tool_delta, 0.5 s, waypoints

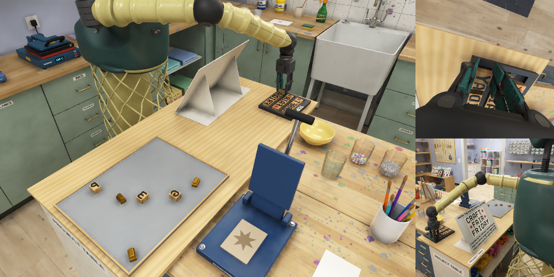R 393 721 1342, 7 99 -7, 76 -10 -64, 33. Base. Camera 770, 0 62 79, 100 0 0

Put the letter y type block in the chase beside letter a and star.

R499497507504500500492 B500500500
